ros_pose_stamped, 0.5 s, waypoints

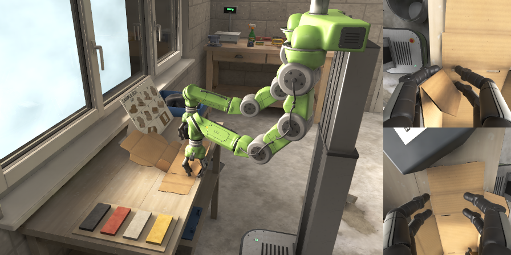R 552 -212 53, 0 7 -100, -100 8 0, 65, tips 18 -41 147, 18 40 147, -18 40 147, -18 -40 147. L 464 58 18, 2 0 -100, 100 1 2, 28, tips 18 22 147, 18 -23 147, -18 -23 147, -18 23 147. Base. Camera 190 1238 822, 22 -88 -43, -97 -24 0
right_pose: {position: {x: 0.5515, y: -0.2120, z: 0.0535}, orientation: {x: -0.676, y: 0.736, z: 0.024, w: 0.023}}
right_gripper: {position: 0.0652}
right_thumb: {thumb_x: 0.0184, thumb_y: -0.0409, thumb_z: 0.1466}
right_index: {index_x: 0.0184, index_y: 0.0403, index_z: 0.1469}
right_middle: {middle_x: -0.0184, middle_y: 0.0403, middle_z: 0.1469}
right_ring: {ring_x: -0.0184, ring_y: -0.0404, ring_z: 0.1467}
left_pose: {position: {x: 0.4635, y: 0.0577, z: 0.0176}, orientation: {x: 0.704, y: 0.710, z: 0.005, w: 0.007}}
left_gripper: {position: 0.0283}
left_thumb: {thumb_x: 0.0184, thumb_y: 0.0217, thumb_z: 0.1471}
left_index: {index_x: 0.0184, index_y: -0.0226, index_z: 0.1469}
left_middle: {middle_x: -0.0184, middle_y: -0.0233, middle_z: 0.1475}
left_ring: {ring_x: -0.0184, ring_y: 0.0235, ring_z: 0.1470}
base: {forward: 0.0000, left: 0.0000, turn_left: 0.000}

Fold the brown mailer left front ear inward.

right_pose: {position: {x: 0.5396, y: -0.2052, z: 0.0873}, orientation: {x: -0.669, y: 0.742, z: 0.029, w: 0.024}}
right_gripper: {position: 0.0835}
right_thumb: {thumb_x: 0.0184, thumb_y: -0.0496, thumb_z: 0.1466}
right_index: {index_x: 0.0184, index_y: 0.0498, index_z: 0.1468}
right_middle: {middle_x: -0.0184, middle_y: 0.0500, middle_z: 0.1468}
right_ring: {ring_x: -0.0184, ring_y: -0.0501, ring_z: 0.1466}
left_pose: {position: {x: 0.4510, y: 0.0554, z: 0.0193}, orientation: {x: 0.707, y: 0.707, z: -0.021, w: 0.001}}
left_gripper: {position: 0.0192}
left_thumb: {thumb_x: 0.0184, thumb_y: 0.0115, thumb_z: 0.1462}
left_index: {index_x: 0.0184, index_y: -0.0233, index_z: 0.1467}
left_middle: {middle_x: -0.0184, middle_y: -0.0239, middle_z: 0.1461}
left_ring: {ring_x: -0.0184, ring_y: 0.0241, ring_z: 0.1470}
base: {forward: -0.0001, left: 0.0001, turn_left: 0.000}
